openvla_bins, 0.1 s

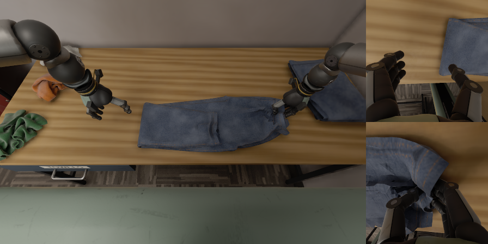R 441 -44 745, -11 49 86, 99 6 9, 5, tips 0 -16 144, 23 -2 144, 0 8 147, -23 -3 145. L -263 -41 616, 10 40 91, 99 -4 -10, 94, tips 0 57 145, 23 -55 147, 0 -55 147, -23 -56 147. Base. Head 0 60. Camera 1428, 0 -49 -87

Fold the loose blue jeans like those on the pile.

127 126 123 127 126 129 0 128 128 128 128 128 128 128 128 128 128 128 128 128 128 128 128 128 128 192 128 128 128 128 128 128 128 128 128 128 128 128 128 128 128 128 128
